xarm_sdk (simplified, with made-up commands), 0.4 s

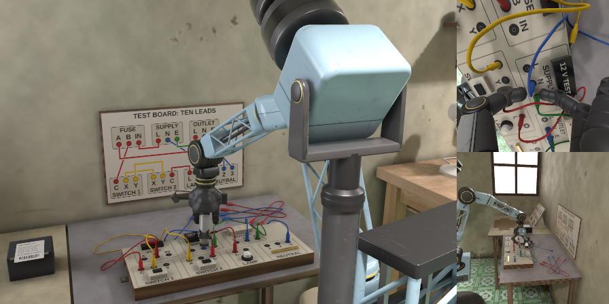R 624 48 886, -1 4 -100, 85 -52 -3, 20, tips 0 -23 158, 30 125 157, 0 21 160, -30 125 157. Camera -469 645 1519, 82 -51 -27, -53 -85 0
arm.set_servo_cartesian([624.0, 48.5, 886.3, -178.2, -1.5, 58.7])
arm.set_gripper_position(114)
arm.move_thumb(0.0, -22.9, 157.7)
arm.move_index(30.3, 124.9, 156.9)
arm.move_middle(0.0, 20.8, 160.3)
arm.move_ring(-30.3, 124.6, 156.9)

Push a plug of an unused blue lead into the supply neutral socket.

arm.set_servo_cartesian([619.5, 40.7, 903.3, -178.2, -1.5, 58.7])
arm.set_gripper_position(266)
arm.move_thumb(0.0, -37.8, 160.5)
arm.move_index(30.3, 124.7, 157.1)
arm.move_middle(0.0, 35.4, 162.4)
arm.move_ring(-30.3, 125.3, 157.0)
